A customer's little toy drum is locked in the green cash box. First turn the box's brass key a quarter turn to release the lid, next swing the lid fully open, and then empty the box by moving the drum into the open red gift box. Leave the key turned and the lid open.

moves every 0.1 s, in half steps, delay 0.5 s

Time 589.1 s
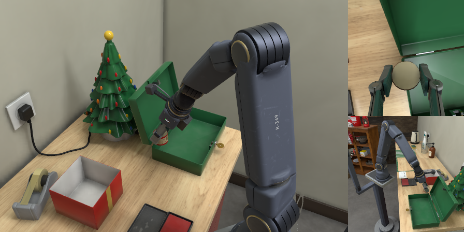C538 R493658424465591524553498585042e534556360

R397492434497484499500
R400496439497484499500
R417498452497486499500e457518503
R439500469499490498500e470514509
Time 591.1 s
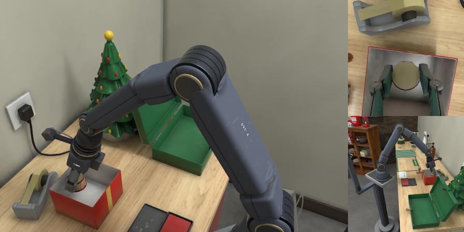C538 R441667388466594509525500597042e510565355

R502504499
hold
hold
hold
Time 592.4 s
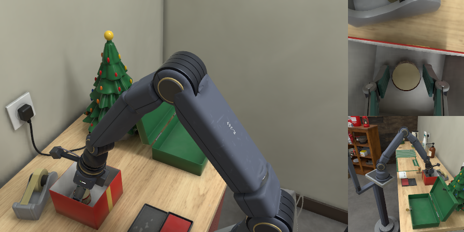C538 R443680388466593509525500597055e504569360

R525418494
R526432493
R523452495
R512476497
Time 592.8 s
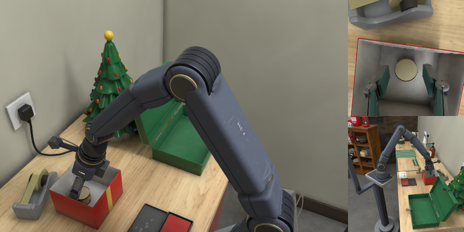C538 R444669388465593509525500597055e509565356

R504494500
hold
hold
hold
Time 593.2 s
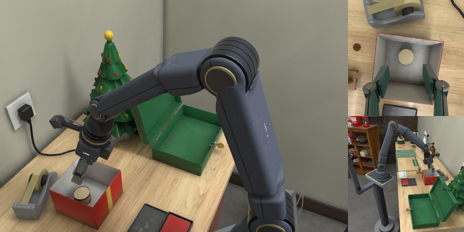C538 R449653387465593509525500597055e521558350

hold
hold
hold
hold
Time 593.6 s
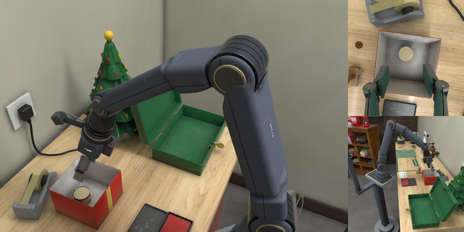C538 R450651386466593509525500597055e524557349

hold
hold
hold
hold
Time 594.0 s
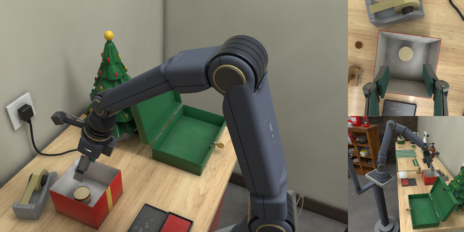C538 R450651386466593509525500597055e524557349

hold
hold
hold
hold
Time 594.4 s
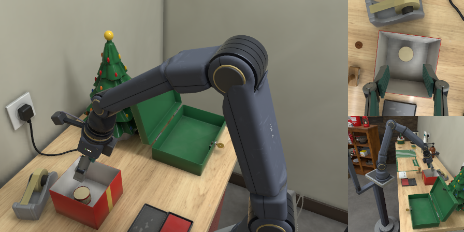C538 R450651386466593509525500597055e524557349

done
